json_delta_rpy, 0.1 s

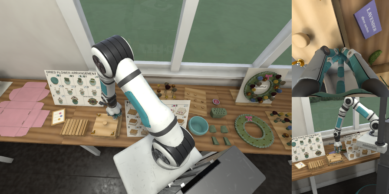R 495 108 78, 0 0 -100, -25 -97 0, 3, tips 0 -15 146, 9 -6 148, 6 3 145, -3 7 146, -10 -3 144. Base. Camera 4 150 943, 49 -30 -82, -52 -86 0

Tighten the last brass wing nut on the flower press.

{"arm": {"position": {"x": -1.3, "y": 0.1, "z": 0.0}, "rotation": {"roll": -0.2, "pitch": 0.2, "yaw": -11.3}, "grip": 0.06, "thumb": {"thumb_x": 0.0, "thumb_y": 1.2, "thumb_z": -1.5}, "index": {"index_x": -0.8, "index_y": 0.2, "index_z": -1.4}, "middle": {"middle_x": -1.4, "middle_y": -1.5, "middle_z": -1.9}, "ring": {"ring_x": 0.9, "ring_y": -0.8, "ring_z": -1.7}}, "base": {"forward": -0.1, "left": 0.1, "turn_left": 0.1}}
